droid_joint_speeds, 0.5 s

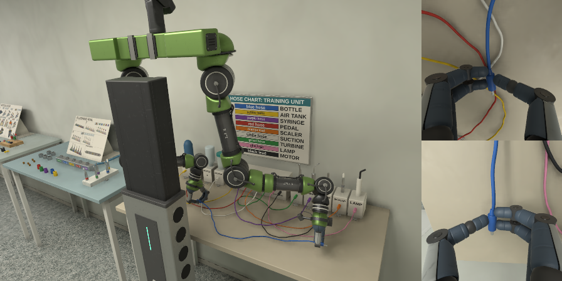R joints 64 2 83 -39 -96 -74, 180 -580 43, -1 0 -100, 98 18 -1, 8, tips 0 -12 129, 12 12 130, -12 12 130. L joints -47 -18 103 13 -112 25, 227 42 43, 16 -8 -98, -90 40 -18, 6, tips 0 11 128, 12 -13 130, -12 -12 131. Torso joints 828. Base. Camera -835 -817 866, 77 55 -33, 55 -83 -8

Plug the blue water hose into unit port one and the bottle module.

[-0.57, -0.27, 0.34, 0.02, -0.13, 0.05, 1.00, 0.000, 0.002, 0.000, 0.000, 0.000, 0.000, 0.000, 0.000, 0.000, 0.48, -0.04, 0.09, -0.44, -0.01, -0.92, 1.00, 0.000, 0.000, 0.000, 0.000, 0.000, 0.000, 0.000, 0.000, 0.000, 0.000, 0.000, 0.000, 0.000]
